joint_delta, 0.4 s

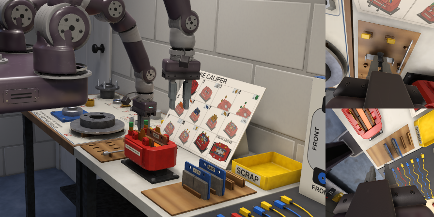R joints 0 17 28 109 0 26 -70, 393 -189 256, -1 0 -100, 94 -34 -1, 28. L joints 3 70 18 64 0 27 -3, 524 215 43, 0 0 -100, 0 -100 0, 13. Torso joints 854. Base. Camera -314 -1185 557, 53 81 -25, 84 -54 4

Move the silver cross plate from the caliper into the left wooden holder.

R500501500499500501500500 L500510499492499499501487 B500500500
